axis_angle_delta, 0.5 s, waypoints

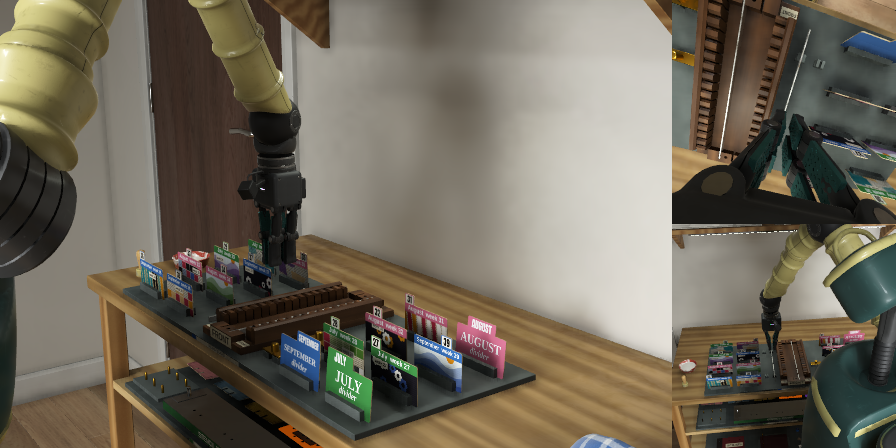R 732 -54 112, 0 0 -100, 36 93 1, 8. Camera -486 -1029 541, 80 56 -24, 57 -82 -2

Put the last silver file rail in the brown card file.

position: 0.1 0.0 -7.5; gripper: 0.9
